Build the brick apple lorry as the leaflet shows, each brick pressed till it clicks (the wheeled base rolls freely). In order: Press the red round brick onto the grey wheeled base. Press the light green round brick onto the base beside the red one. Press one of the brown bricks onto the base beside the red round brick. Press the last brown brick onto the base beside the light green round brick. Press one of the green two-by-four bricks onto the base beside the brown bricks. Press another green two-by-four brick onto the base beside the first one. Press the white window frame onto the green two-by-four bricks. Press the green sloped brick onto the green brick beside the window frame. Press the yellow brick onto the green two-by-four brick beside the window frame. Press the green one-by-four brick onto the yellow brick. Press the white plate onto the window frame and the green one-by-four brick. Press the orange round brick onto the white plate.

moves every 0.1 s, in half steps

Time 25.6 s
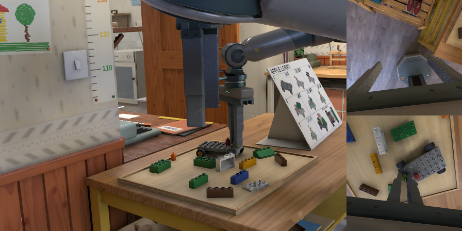C511 R549588568500600500460500592014e632501568 L513532409500600500525500597128e509484327

hold
hold
R500496496
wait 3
R502500498
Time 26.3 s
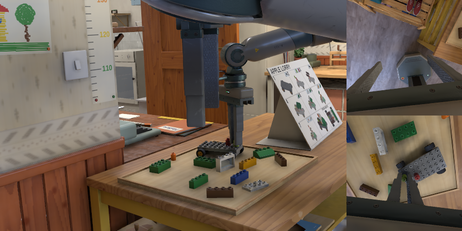C511 R549588568500600500460500592014e632501568 L513532409500600500525500597128e509484327

R502504498
R502508498
R502508498
R502510498
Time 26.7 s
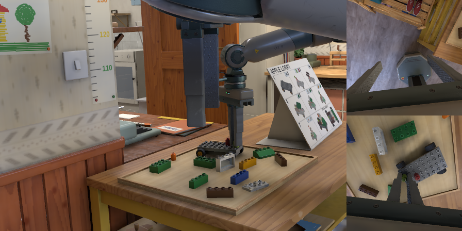C511 R549589568500600500460500592014e632501568 L513532409500600500525500597128e509484327

R502512498e496512500
hold
hold
hold
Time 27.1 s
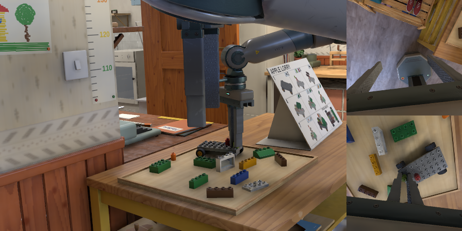C511 R549590568500600500460500592014e632502568 L514532409500600500525500597128e509484327

hold
hold
hold
R504504498
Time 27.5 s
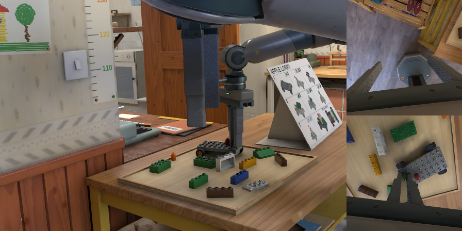C511 R549590568500600500460500592014e632502568 L514532409500600500525500597128e509484327

R504500498
R502498498
R502498498500500500511
hold
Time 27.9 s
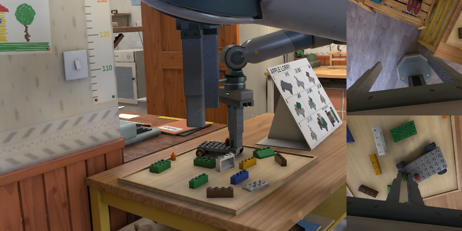C511 R549590568500600500460500592026e632503568 L513532409500600500525500597128e509484327

hold
hold
hold
hold
R502478498
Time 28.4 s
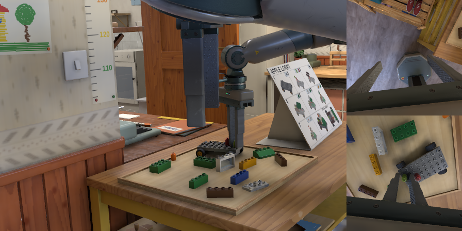C511 R549590568500600500460500592025e632503568 L513532409500600500525500597128e509484327

R502458498500500500503
R506428496500504500500
R513412491500508500513
R536410477500514500500
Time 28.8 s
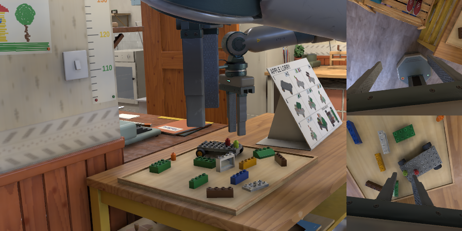C511 R550578567500600500463500593041e634501568 L513532409500600500525500597128e509484327

R559424461500518500515
R582448447500522500500
R594474441500524498514
R600500438500524498500
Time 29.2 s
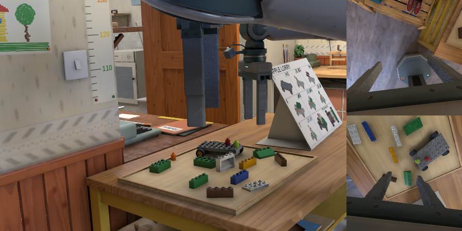C511 R561570560499600500474499596070e647503568 L514532409500600500525500597128e509484327

R596524440498524498509
R580550450498522498500
R561568461498522498500
R538572475500518498500
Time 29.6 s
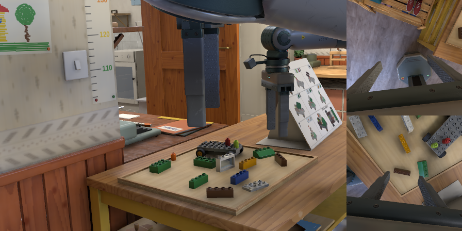C511 R577578551500600500489500599079e659509567 L514532409500600500525500597128e509484327

R521564486500514500500
R508544493
R504526496
hold
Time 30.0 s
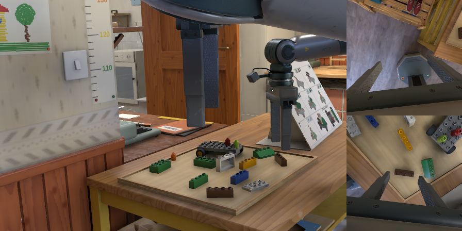C511 R578586550500600500493500600079e661511567 L513532409500600500525500597128e509484327

hold
hold
R502516498
R502532498
R502546498
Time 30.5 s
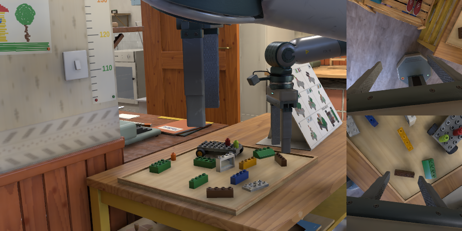C511 R578589550500600500493500600079e661511567 L513532409500600500525500597128e509484327

R500544500
R500536500
R500526498
R502516498
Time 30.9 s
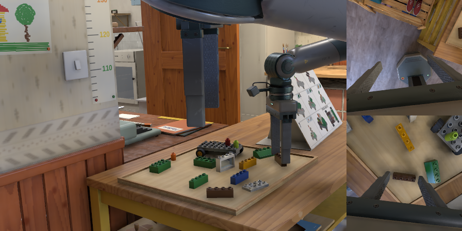C511 R578596550500600500493500600079e660511567 L513532409500600500525500597128e509484327

hold
R502502498
hold
R500498496500500500470
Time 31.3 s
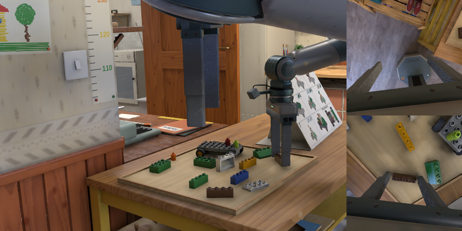C511 R578598550500600500493500600079e660511567 L513532409500600500525500597128e509484327

hold
hold
hold
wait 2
R502480500500496500500
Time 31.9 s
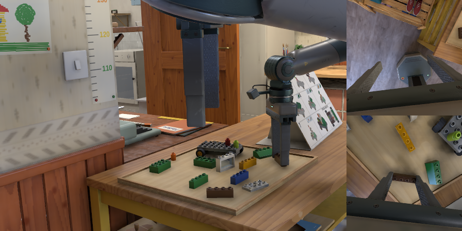C511 R578598550500600500493500600062e659511567 L513532409500600500525500597128e509484327

R500464500500492500500
R496446502500480500500
R490438507500468500500
R481432516500460500500
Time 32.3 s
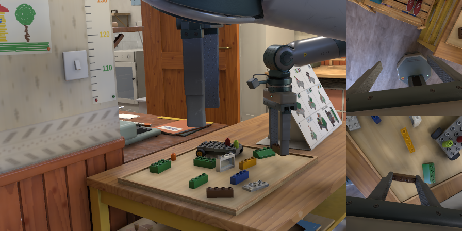C511 R577589551500600500480500598062e660511567 L513532409500600500525500597128e509484327

R474434524500456500500
R464444533500456500500
R455456540500454500500
R449472546502454500500
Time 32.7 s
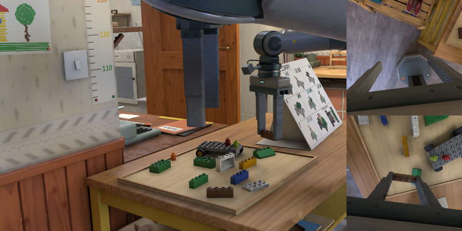C511 R570580557500600499454501589062e656509567 L513532409500600500525500597128e509484327

R446484548502454500500e444476504
R444492549502456500500e442472502
R444496551502456502500e440476503
R444496551502454502500
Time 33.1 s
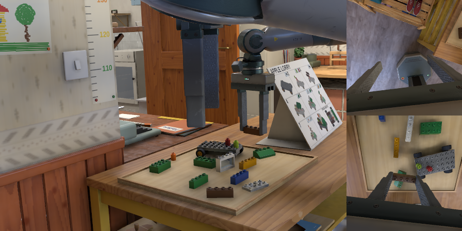C511 R561579565500600499434501575062e646504568 L513532409500600500525500597128e509484327

R446498550500454502500
R446502548500456502500
R449506544502460502500
R457510535502466500500
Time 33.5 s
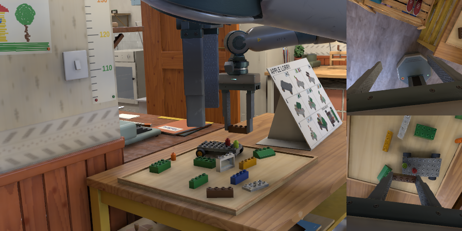C511 R552579574500600499417501555062e636502568 L513532409500600500525500597128e509484327

R466512529502474500500
R479512518
R493512509
R498506500500498502500
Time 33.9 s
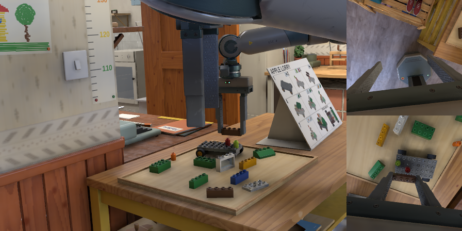C511 R547582578501600500411501545062e631502568 L513532409500600500525500597128e509484327

hold
hold
hold
R502508498
R502518498
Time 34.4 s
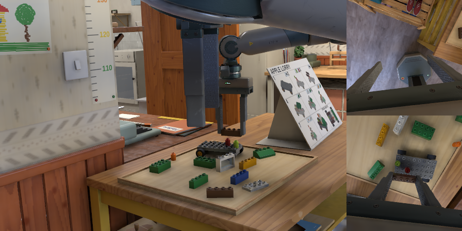C511 R547583578500600499411500545062e631502568 L513532409500600500525500597128e509484327

R502524496
R502524496
R502518496
R502512496
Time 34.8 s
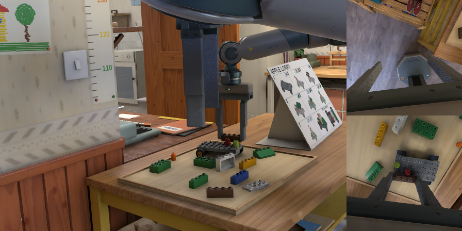C511 R547587578500600499411500545062e630504568 L513532409500600500525500597128e509484327

hold
hold
hold
R500500500
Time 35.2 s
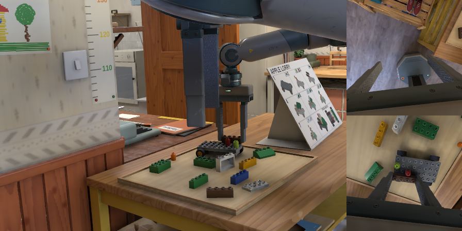C511 R547588578500600499411500545062e630504568 L513532409500600500525500597128e509484327

R500504500
R502510500
R504514498
R504522498
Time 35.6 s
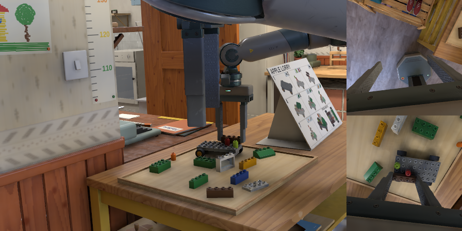C511 R547588578499600500411499545062e630504568 L514532409500600500525500597128e509484327

R504530498
hold
R504520498
hold
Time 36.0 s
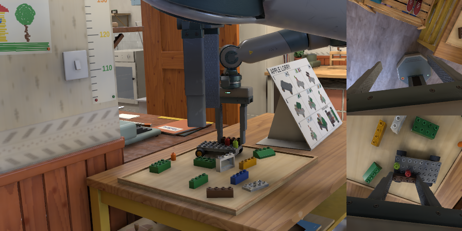C511 R546590578499600500411500545062e629505568 L514532409500600500525500597128e509484327

hold
hold
hold
hold
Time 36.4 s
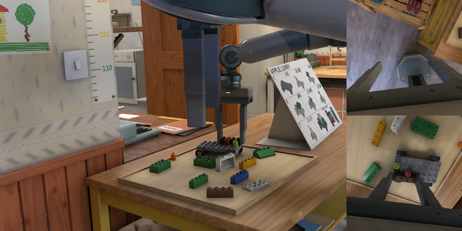C511 R546590578499600500411500545062e629505568 L514532409500600500525500597128e509484327

hold
R506510496
R506502496
R504498498
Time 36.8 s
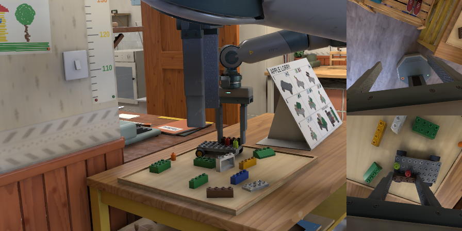C511 R547590578499600500411500545062e630505568 L513532409500600500525500597128e509484327

R504498498500500498514
hold
hold
hold
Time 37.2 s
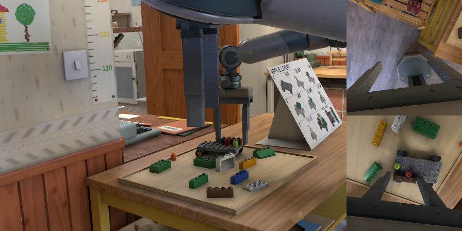C511 R547590578500600500411500545076e630505568 L513532409500600500525500597128e509484327

hold
hold
R500478498e496488498
R500456496e496480498
R499426492
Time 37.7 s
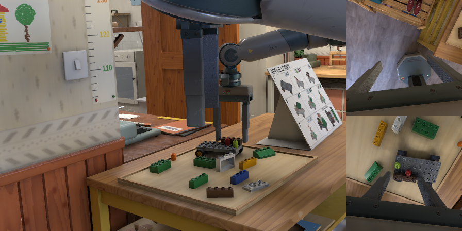C511 R547587578500600500411500545076e630503568 L513532409500600500525500597128e509484327

R498412480
R492424446500494500500
R481450411500490500500
R475476386500486500500
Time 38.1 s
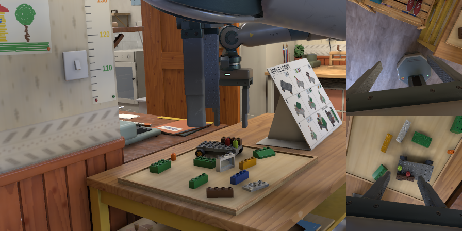C511 R545575570500600500409500543076e630500567 L514532409500600500525500597128e509484327

R472490376500486500500
R474496374500486500500e453484492
R474498374500486500500e443482488
R474498374498486500500e441480487
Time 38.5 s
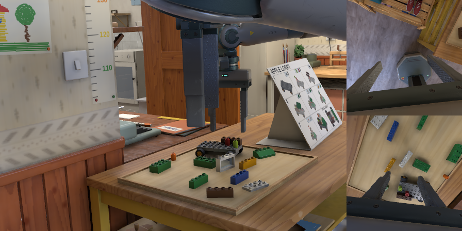C511 R540574549500600501406500535076e623497566 L513532409500600500525500597128e509484327

R474498374498484500500e432482483
R474498374498484500500e426484480
R474498374498484500503e422482476
R474498374498486500500
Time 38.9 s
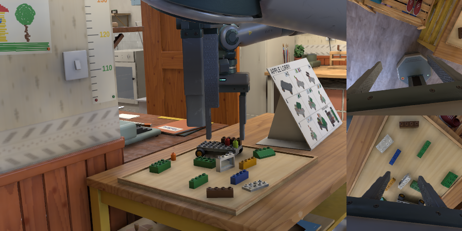C511 R535574527500600500403500526080e612494563 L513532409500600500525500597128e509484327

R474498374498486500500
R474500376500486500500
R474506378500486500500
R477524387500486500500e410498457
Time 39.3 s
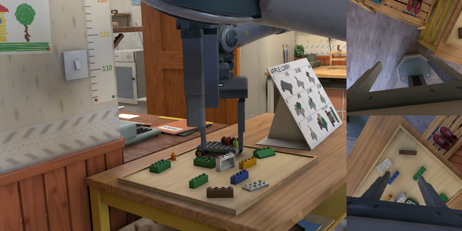C511 R531574506500600501402500517079e597491557 L513532409500600500525500597128e509484327

R480542403498486500500e419510458
R487554433498488500500e439518469
R493558460498492500500e460526481
R497544482
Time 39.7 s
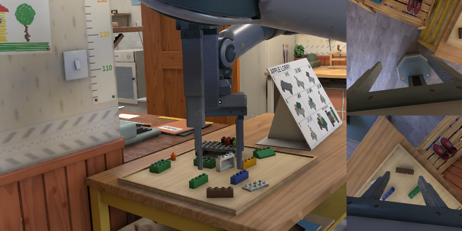C511 R528581493501600500401501511079e585493551 L513532409500600500525500597128e509484327

R502528494
hold
hold
R502500498
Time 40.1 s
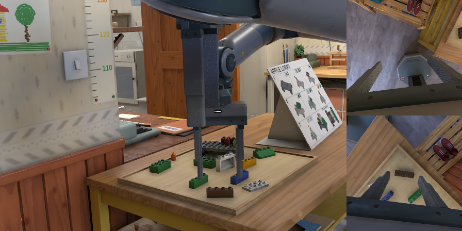C511 R527587492500600500400500510079e584495551 L513532409500600500525500597128e509484327

hold
hold
R500514498
R500530498
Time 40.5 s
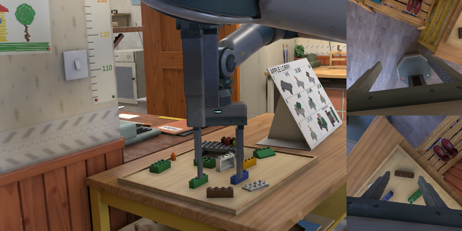C511 R527587492500600500400500510079e584496551 L513532409500600500525500597128e509484327

R500544500
R500546500
R502538500
R502526498
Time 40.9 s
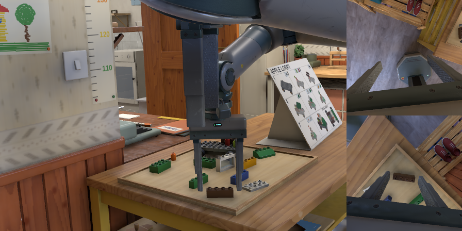C511 R527594492501600500400501510079e582500550 L513532409500600500525500597128e509484327

R502514500
R502508498
hold
hold
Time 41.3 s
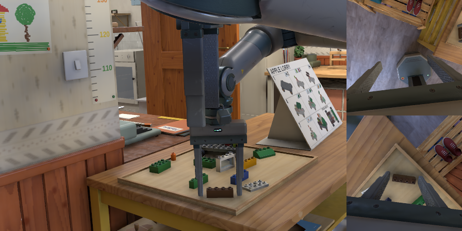C511 R527597492500600500400500510079e582502550 L513532409500600500525500597128e509484327

hold
R502498498500500502470
hold
hold
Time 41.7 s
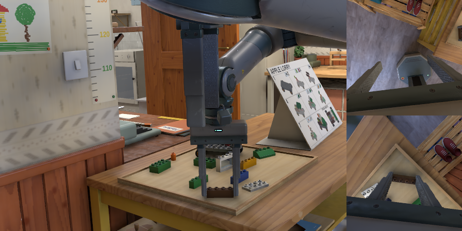C511 R527598492500600500400500510063e582502550 L513532409500600500525500597128e509484327

hold
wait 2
R502478502
R502458506500502500500
R504430520500508500500e521462508
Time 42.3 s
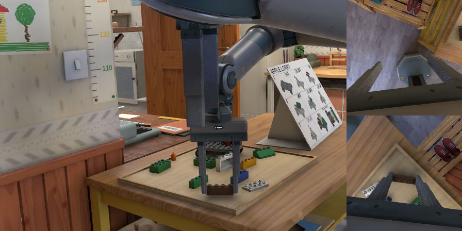C511 R527595492499600500400499510062e583500551 L513532409500600500525500597128e509484327

R509418537500512498500
R513422567500514500500
R519440593500516500500
R523466613500516500500
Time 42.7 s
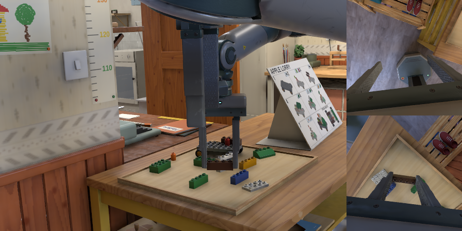C511 R529582502499600499402500518062e593494556 L513532409500600500525500597128e509484327

R525484620502516498500e575504534
R526494622502516498500e573508530
R524496623502516500500e570510527
R523498621502516500500e564516523
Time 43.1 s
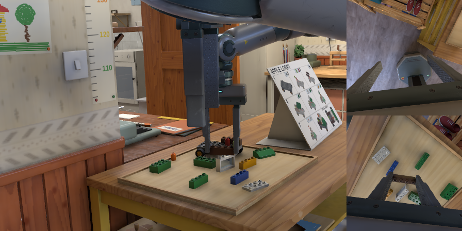C511 R532580521500600499403501526062e607496562 L513532409500600500525500597128e509484327

R523498621502516500500e560514519
R524498623502516500500e555510516
R525498620502516500500
R523498617502516500500
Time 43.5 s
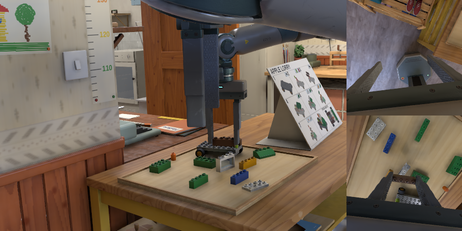C511 R537580546500600499407501537062e619498565 L513532409500600500525500597128e509484327

R522500609502514500500
R519502593502512500500
R516504571502510500500
R509506543
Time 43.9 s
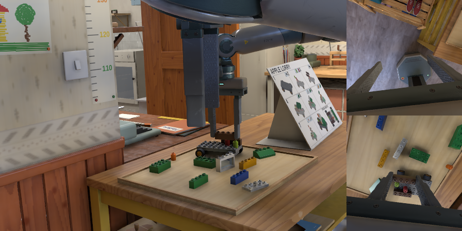C511 R540581563500600499410501544062e624500567 L513532409500600500525500597128e509484327

R504508522
hold
hold
R502498498
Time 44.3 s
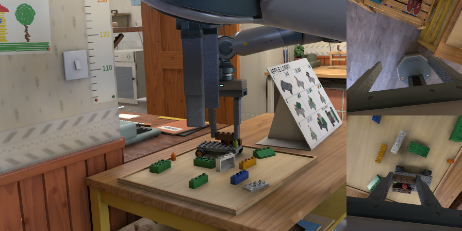C511 R540582566501600500411501545062e624501567 L513532409500600500525500597128e509484327

hold
hold
R502506498
R502516498
R502524498
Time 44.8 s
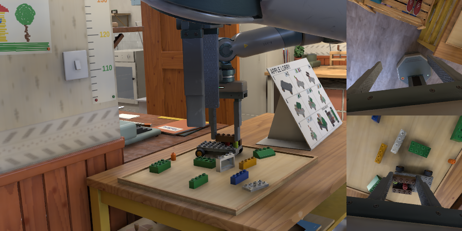C511 R541584566501600500411501545062e624501567 L513532409500600500525500597128e509484327

R502524500500500502500
R502518500
R502512500
R502504498
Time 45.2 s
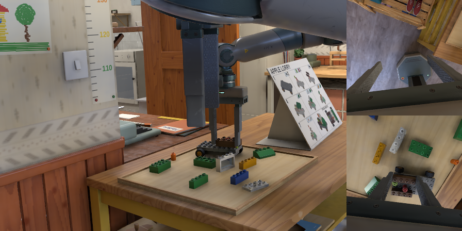C511 R541588566500600500411500545062e624503567 L513532409500600500525500597128e509484327

hold
hold
R502500498
R502504498
R502508498
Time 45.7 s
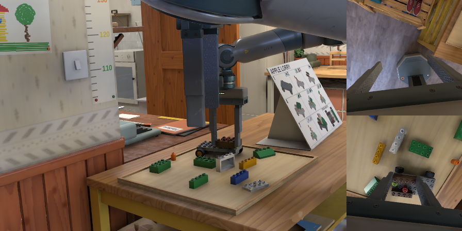C511 R541589566500600500411500545062e624503567 L513532409500600500525500597128e509484327

R502512498
R502518498e490502499
R502524498e486498497
R502522498e490502499
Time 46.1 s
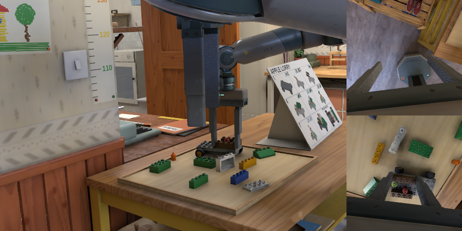C511 R540590566500600500411500545063e624503567 L514532409500600500525500597128e509484327

Re492504499
hold
hold
hold
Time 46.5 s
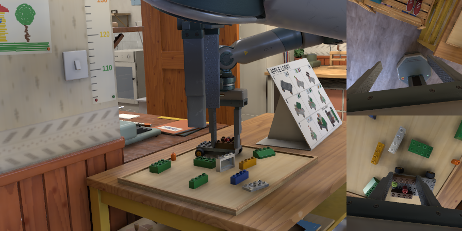C511 R540590566500600500411500545062e623502567 L514532409500600500525500597128e509484327

hold
hold
R506510496
R506502496
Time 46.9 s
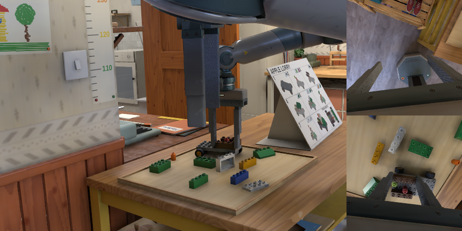C511 R540590566500600500411500545062e623502567 L514532409500600500525500597128e509484327

R504498498
R502498498500500500514
hold
R504498496
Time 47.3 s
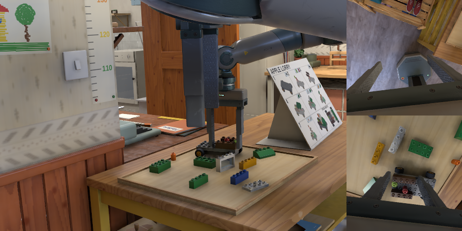C511 R540590566500600500411500545076e624502567 L513532409500600500525500597128e509484327

hold
hold
hold
R502480498
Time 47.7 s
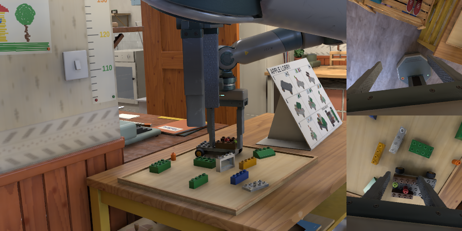C511 R541590566500600500411500545076e624502567 L513532409500600500525500597128e509484327

R500462496
R489440487500504500500
R476432476500510500500
R453444458500516500500
